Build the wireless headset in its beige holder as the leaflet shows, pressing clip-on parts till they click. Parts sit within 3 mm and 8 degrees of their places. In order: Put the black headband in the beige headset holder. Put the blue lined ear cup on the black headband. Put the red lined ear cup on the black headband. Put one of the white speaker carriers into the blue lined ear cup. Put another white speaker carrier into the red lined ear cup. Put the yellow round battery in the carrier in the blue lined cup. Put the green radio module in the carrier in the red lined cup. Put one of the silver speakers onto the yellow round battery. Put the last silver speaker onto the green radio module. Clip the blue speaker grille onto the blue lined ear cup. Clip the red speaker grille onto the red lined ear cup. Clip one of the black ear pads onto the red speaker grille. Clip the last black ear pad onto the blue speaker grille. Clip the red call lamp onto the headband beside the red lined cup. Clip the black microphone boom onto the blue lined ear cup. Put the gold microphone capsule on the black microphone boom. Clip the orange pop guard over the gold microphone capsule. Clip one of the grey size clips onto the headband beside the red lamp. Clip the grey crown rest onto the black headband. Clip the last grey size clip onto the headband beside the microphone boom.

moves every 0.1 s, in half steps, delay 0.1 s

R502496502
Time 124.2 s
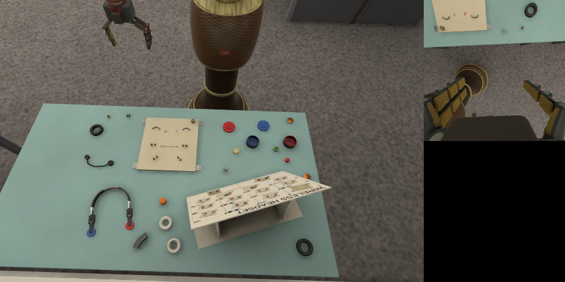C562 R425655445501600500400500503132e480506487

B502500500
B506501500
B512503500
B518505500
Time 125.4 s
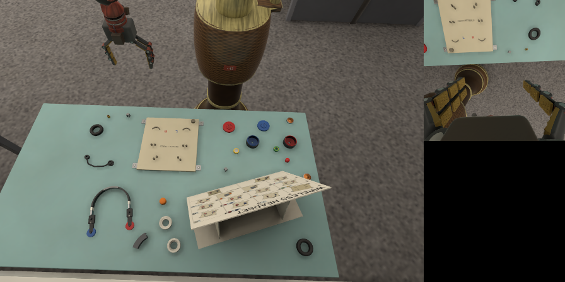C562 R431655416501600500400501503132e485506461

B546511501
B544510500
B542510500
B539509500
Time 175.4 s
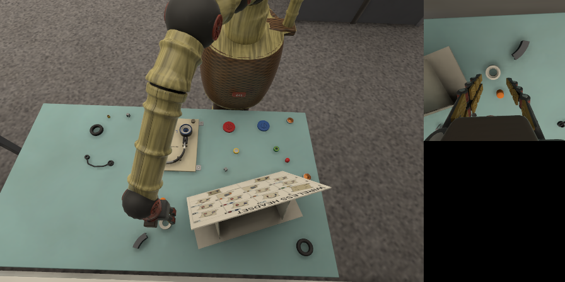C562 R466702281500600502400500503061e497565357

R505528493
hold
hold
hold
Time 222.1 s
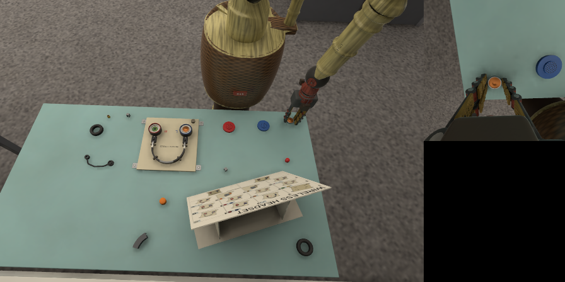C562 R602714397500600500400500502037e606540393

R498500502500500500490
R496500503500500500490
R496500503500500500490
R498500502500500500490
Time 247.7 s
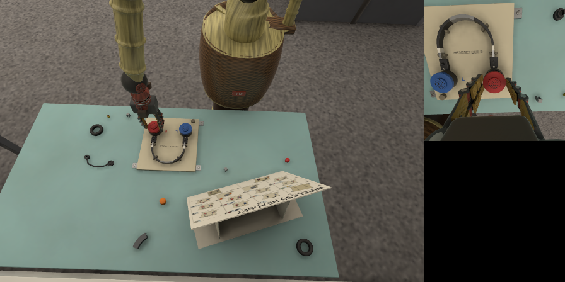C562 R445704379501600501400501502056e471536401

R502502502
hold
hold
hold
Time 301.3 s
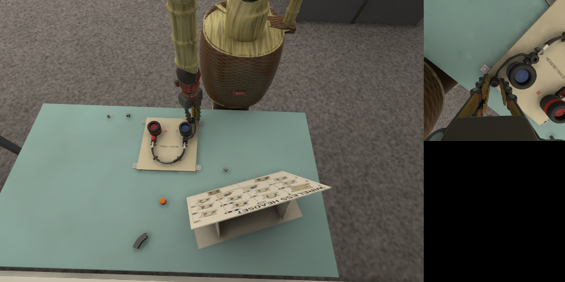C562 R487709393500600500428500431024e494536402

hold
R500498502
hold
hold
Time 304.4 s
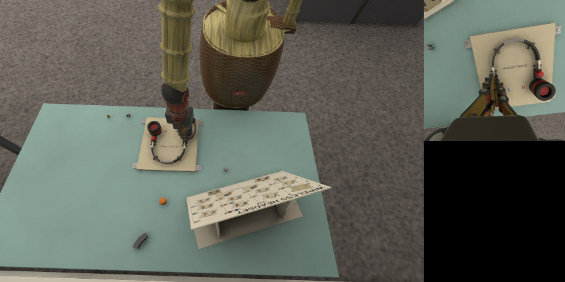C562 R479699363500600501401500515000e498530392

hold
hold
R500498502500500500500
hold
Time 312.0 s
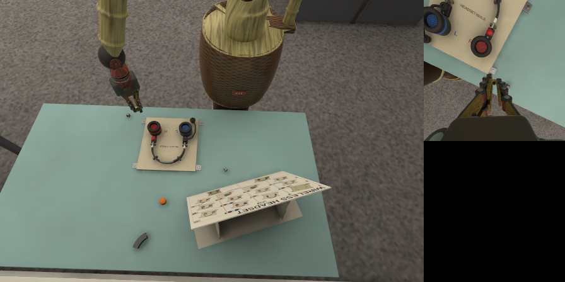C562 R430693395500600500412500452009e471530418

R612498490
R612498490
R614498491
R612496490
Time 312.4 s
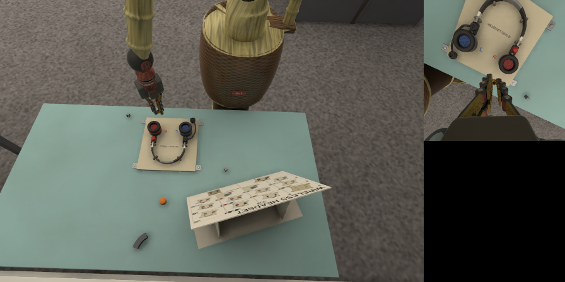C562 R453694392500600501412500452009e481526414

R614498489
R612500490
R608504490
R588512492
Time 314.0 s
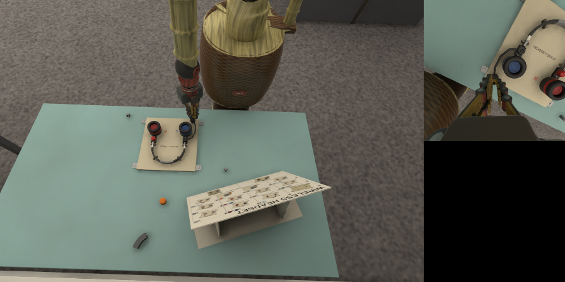C562 R487702393500600501413501451009e494529403

R502514500
R502502502
R501502504
R498500500
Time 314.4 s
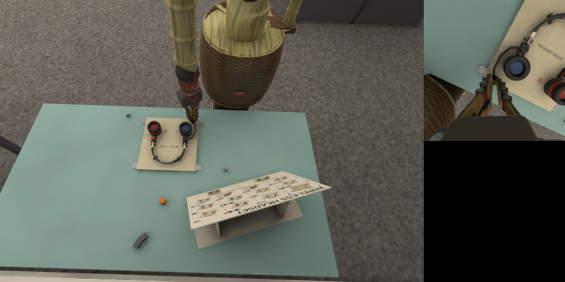C562 R486706393500600501413501451009e495533404

R502500500
hold
R504498501
R503498506
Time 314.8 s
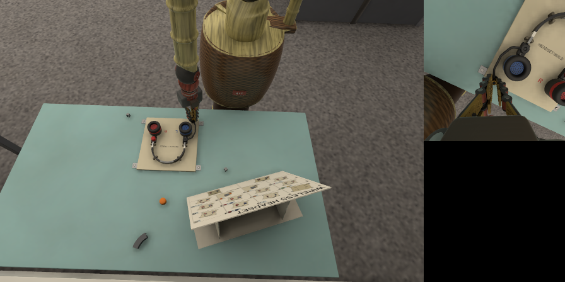C562 R486707393500600501413501451009e495534403

R501498506
R499498504
R498498500
R500496500
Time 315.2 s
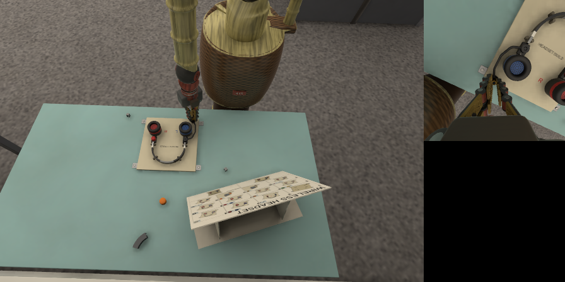C562 R486707394500600501413500451009e494534403

hold
hold
R502496502
hold
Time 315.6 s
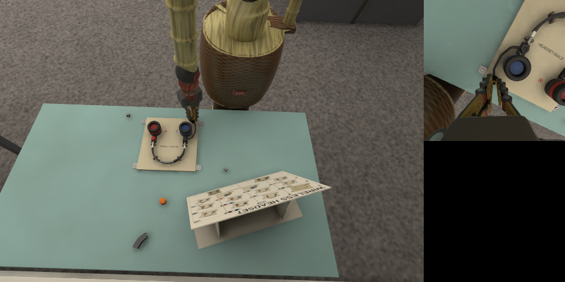C562 R486707394500600501413501451009e494534403

hold
R500498502500500500512
hold
hold
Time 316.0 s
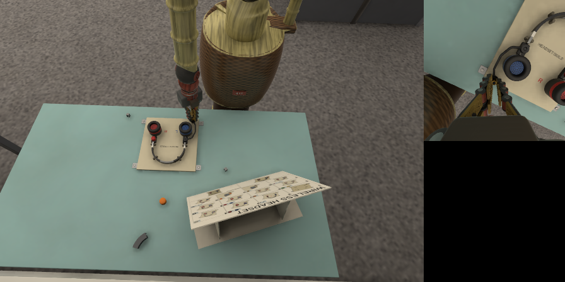C562 R486707394500600501413500451009e495534403

hold
R502496502
hold
R502492502
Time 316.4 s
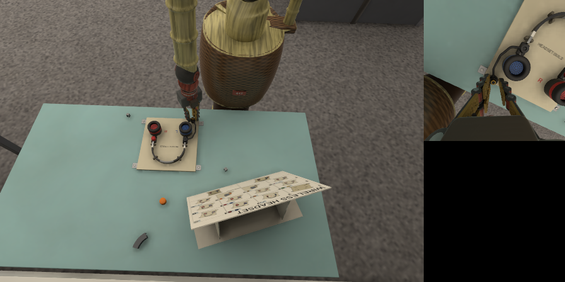C562 R486707394500600501413501451021e494534403

R502470502
R502446498500500500518
R496440478
R490450455
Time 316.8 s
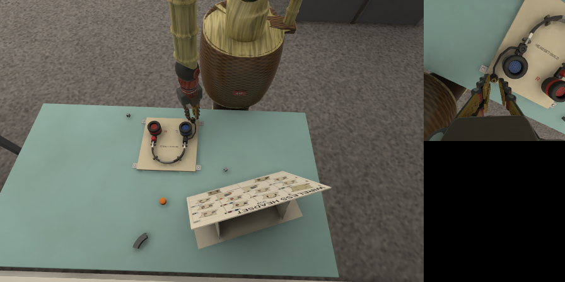C562 R486702393500600501413500451021e496529405

R482468424500500500500
R475482399
R471492387
R471494387
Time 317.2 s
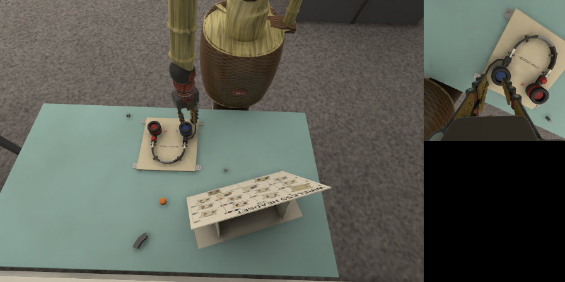C562 R483695379500600501413500451039e499525401

R472496389
R472496389
R472496389
R474494389498502500500
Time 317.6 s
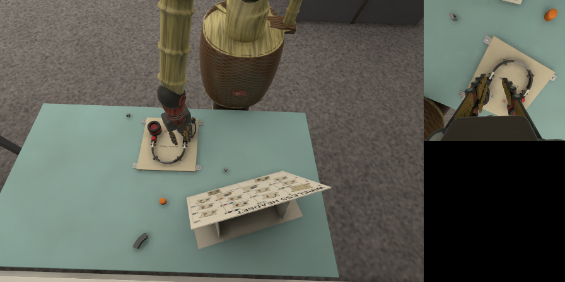C562 R476695356500600502413501451039e499530392

R472494389
R472494389
R472496389
R472496389
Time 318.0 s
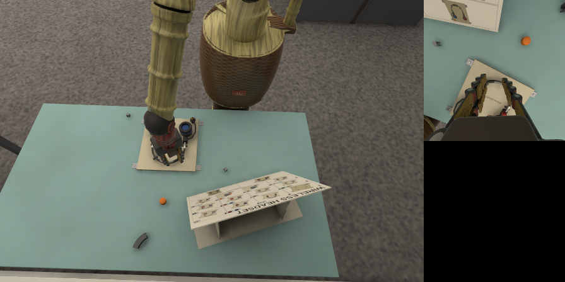C562 R471695332500600502412501452039e498537382

R472500389
R474504393
R477520409
R483536430
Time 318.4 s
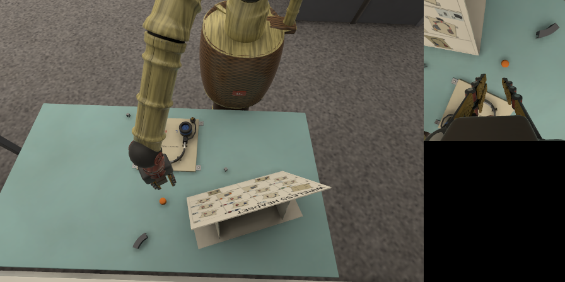C562 R464696309500600502412501452039e497548372

R491552461
R497552486
R502534502
R503510504
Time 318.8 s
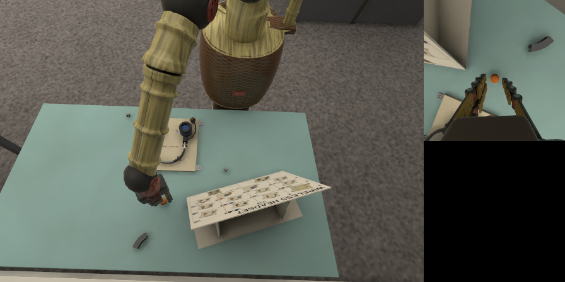C562 R462706299500600502412501452039e495562366

hold
hold
hold
hold
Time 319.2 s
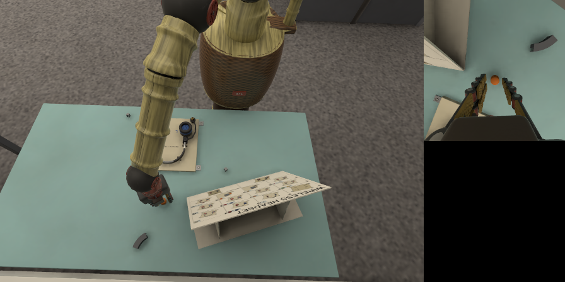C562 R462707299500600501412500452039e495562366

R497514507
R496530509
R498540509
R498532502
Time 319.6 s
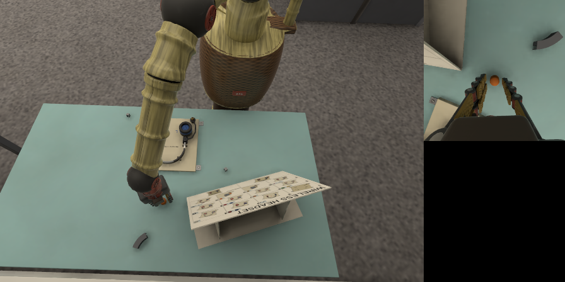C562 R461712300500600501412501452039e494565365

R502518502
hold
hold
R502500502500500500490
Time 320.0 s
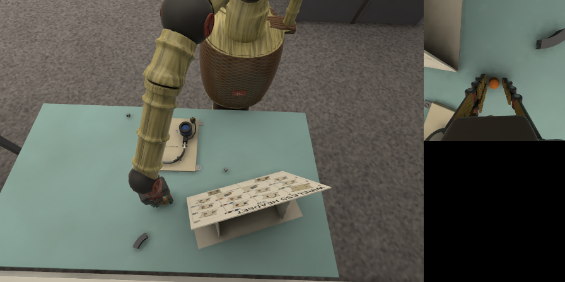C562 R461715300500600501412500452039e493569364

R502500502500500500490
R503500504500500500490
hold
hold
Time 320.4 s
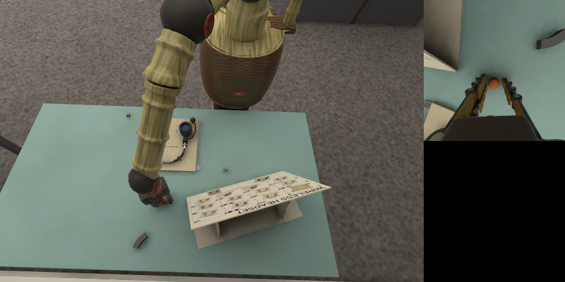C562 R461715300500600501413501452036e493569364

R502500502500502500467
hold
hold
hold
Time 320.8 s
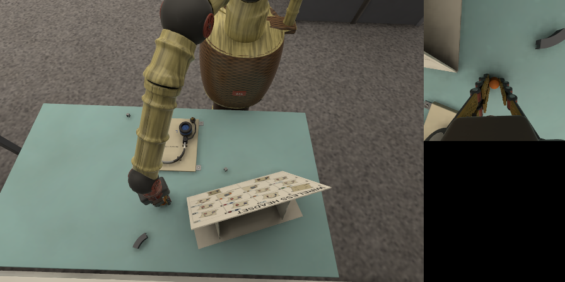C562 R461715300500600501412501452024e493569364

hold
R503496504
R503474504
R503448504
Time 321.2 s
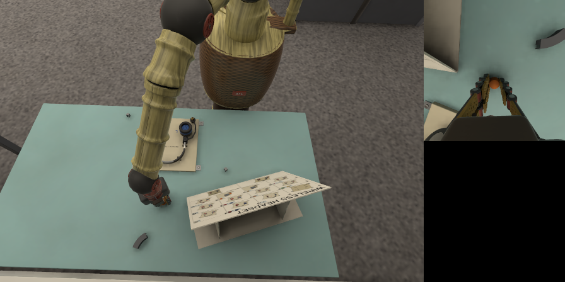C562 R461715300500600501412501452024e493569364

R502422502
R506416509
R511424526
R517440550
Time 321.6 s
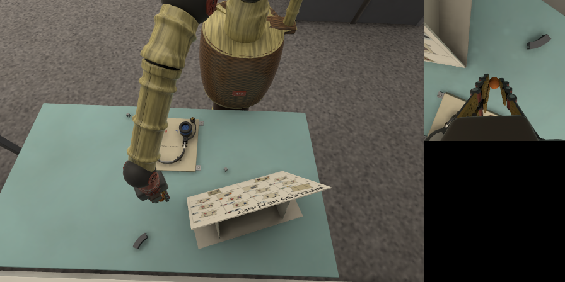C562 R461701301500600500412500452023e495558367

R527464579
R532476598500498500500
R536490609
R535494612
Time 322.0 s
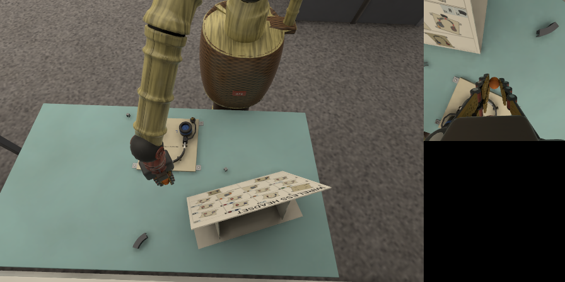C562 R467694317500600500413500452023e497544375

R536498609
R536498609
R536498609
R537498611
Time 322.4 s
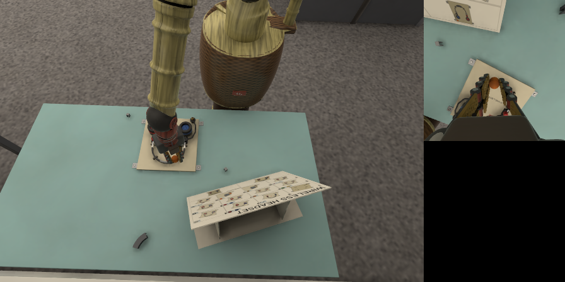C562 R473694339500600500413500452023e499534385

R537498611
R536498609
R536498609
R536498609
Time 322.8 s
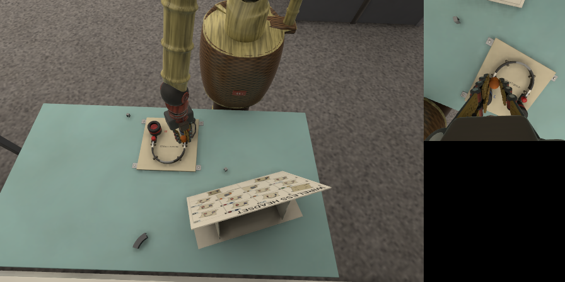C562 R480694362500600500413500452023e501528394

R536500609
R534504606
R528512586
R521520561
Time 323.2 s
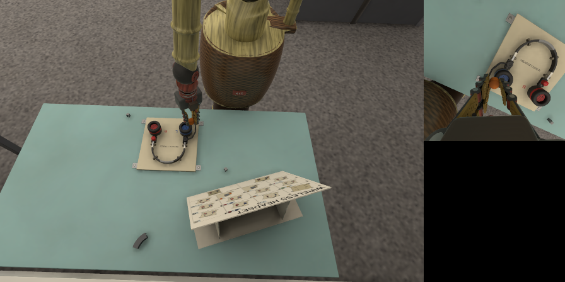C562 R487695383500600500413500452023e501524403

R512518530
R504510513
hold
hold
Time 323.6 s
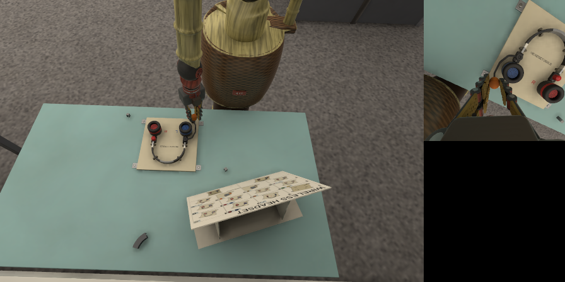C562 R489698389500600500413500452023e500526403

hold
R493508518500498500500
R485520531
R487534531
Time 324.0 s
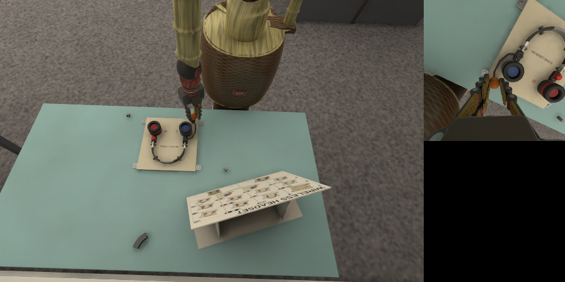C562 R488700391500600501413500451023e499526404

R495540515
R501530504
R502514500
R502502500
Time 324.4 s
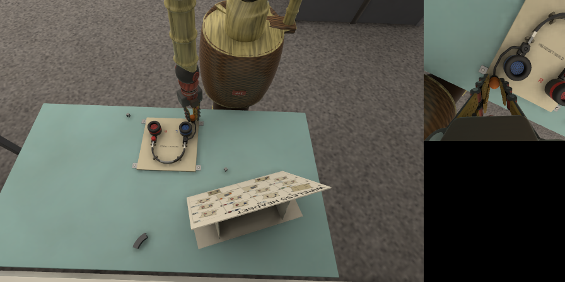C562 R487707394501600501413501451023e493533402

hold
hold
hold
R504498501
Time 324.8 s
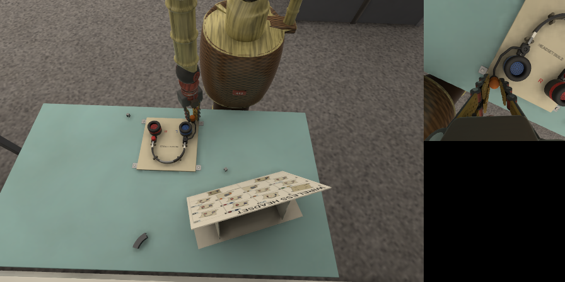C562 R487707393500600500413500451023e494534402

hold
R507500503
R505500503
hold
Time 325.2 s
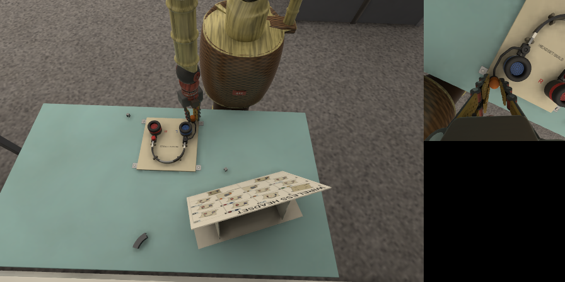C562 R487707393500600500413500451023e494534403

hold
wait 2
R505498503
R507500503
R504500501
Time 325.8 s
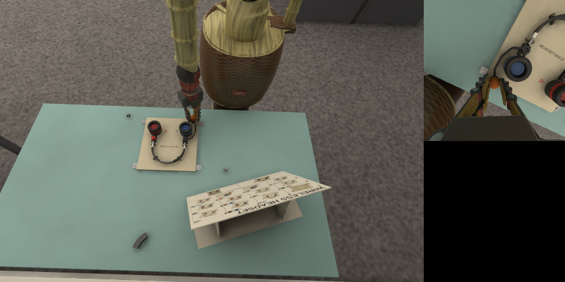C562 R487707393500600500413500451023e494534403

hold
hold
R501498504
hold
R500500502500502500500
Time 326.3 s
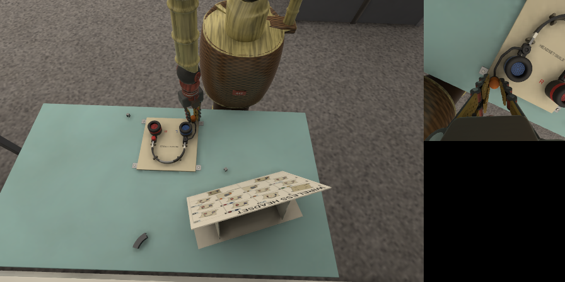C562 R487707393500600500413500451023e495534403

R500502502
R500504502500502500500
R500506502
R500512502
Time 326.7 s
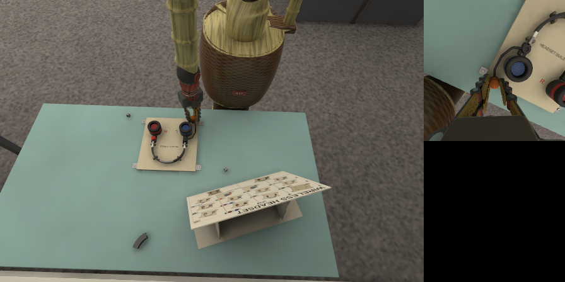C562 R487708393500600501412500452023e494535403

R500514502
R500514502
hold
R502504502
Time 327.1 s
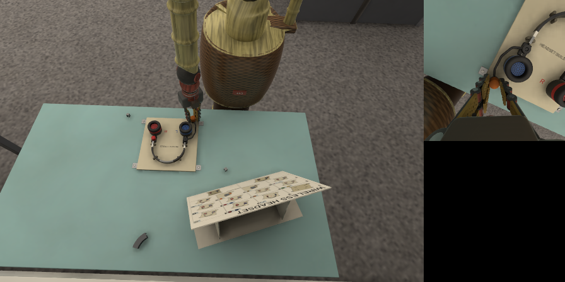C562 R487708393500600500412500452023e494535403

R502494502
R502492502
R500492502
R501492504
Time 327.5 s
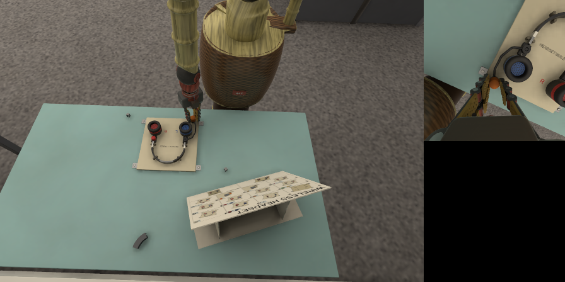C562 R487708393500600501412501452023e495535403

hold
R502496502498500502500
R502496502
Re499500494
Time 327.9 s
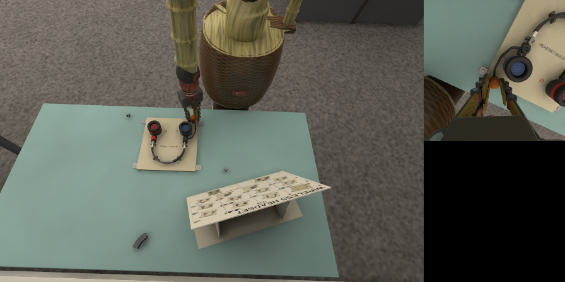C562 R487708393500600501412501452023e495534403

Re490498488
Re487498484
Re489498486
R502498502
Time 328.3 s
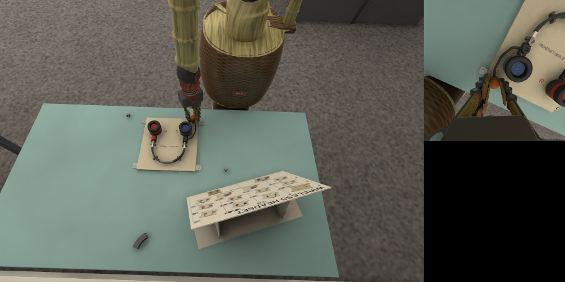C562 R487708393500600501412500452023e496535404

R502500502
R500502502500500500510
R500500502
hold
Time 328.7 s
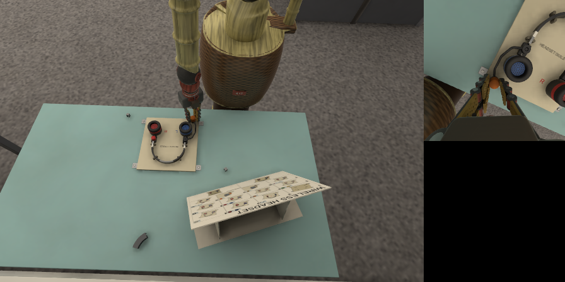C562 R487708393500600501412500452023e496535405

hold
R502498502498500500500
hold
R502494502
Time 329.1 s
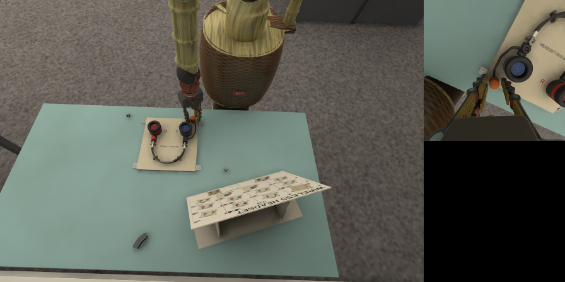C562 R487708393500600500412500452034e496535404

R500474500
R500454502
R502440502
R502444502
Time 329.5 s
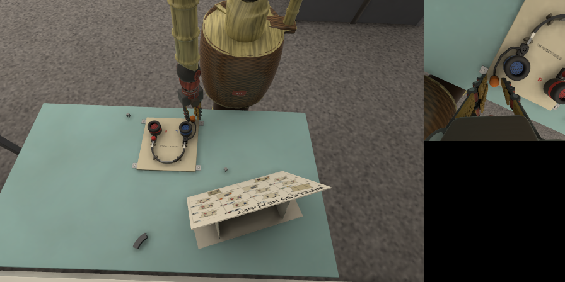C562 R487704393500600500412500452034e496531405

R502464502
hold
hold
R500498500
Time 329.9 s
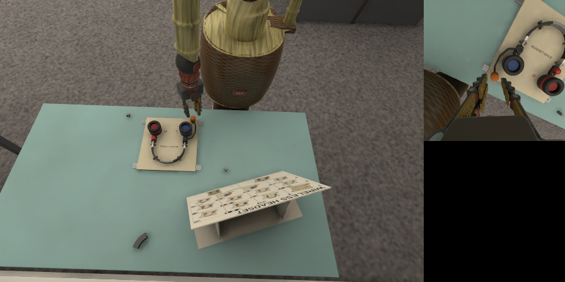C562 R487697394500600500412500452034e499524408

hold
hold
hold
R500496502
hold
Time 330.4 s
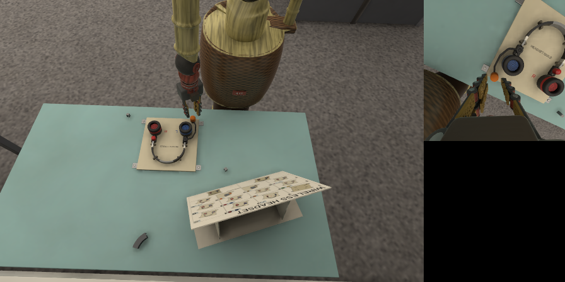C562 R487697393500600500412500452034e499525408

hold
hold
B500496500
B499486500
B498473500
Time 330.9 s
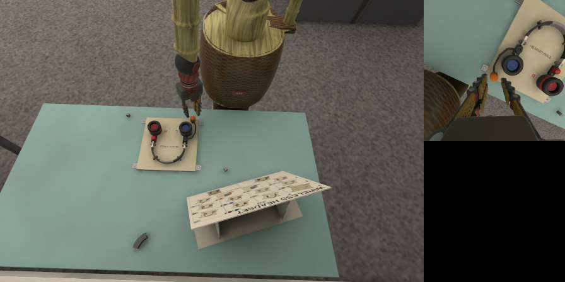C562 R486697393500600500412500452034e498524408

B497462500
R491500504 B496456499
B496456499
B497462500
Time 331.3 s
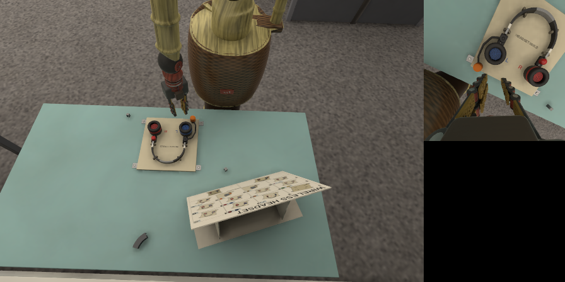C562 R470697395500600500412500452034e484525410

B498474500
hold
hold
hold
